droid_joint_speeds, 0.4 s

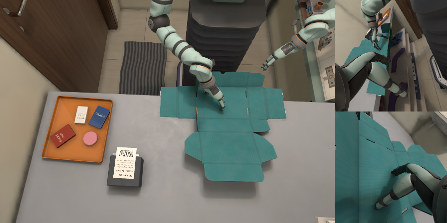R joints 17 14 -34 96 46 -76 14, 408 -36 862, 0 -1 -100, 68 73 -1, 81, tips 13 -11 103, 18 89 104, 2 94 103. L joints 17 81 -62 137 42 -36 30, 240 216 920, 1 0 -100, -56 83 -1, 81, tips 13 11 103, 18 -89 104, 3 -90 105. Torso joints 369. Base. Camera 797 -204 1779, -33 -3 -94, -6 100 -1

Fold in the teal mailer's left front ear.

[0.00, 0.00, 0.00, 0.00, 0.00, 0.00, 0.00, 0.08, 0.000, 0.000, 0.000, 0.000, 0.000, 0.000, 0.002, -0.013, 0.005, -0.04, 0.01, 0.01, 0.00, -0.04, 0.02, 0.01, 0.00, 0.000, 0.000, 0.000, 0.000, 0.000, 0.000, 0.000, 0.000, 0.000, 0.000, 0.000, 0.000, 0.000]
